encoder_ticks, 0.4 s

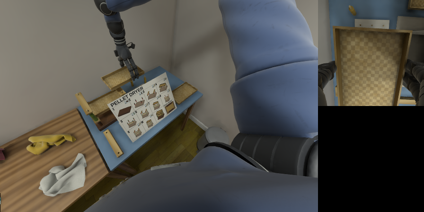R joints 118 19 -117 97 -71 23 -36, 784 -39 1046, 0 -2 -100, -93 -38 1, 134, tips 0 -80 177, 15 77 179, -15 77 178. Torso joints 674. Base. Camera 128 -29 1481, 57 -20 -80, -33 -94 0
3390,2266,721,3157,1240,2315,1635,134,0,-80,177,15,77,179,-15,77,178,674,0,0,2048

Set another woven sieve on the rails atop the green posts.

3380,2185,764,3159,1245,2320,1728,119,0,-56,180,15,58,182,-15,56,181,674,0,0,2048
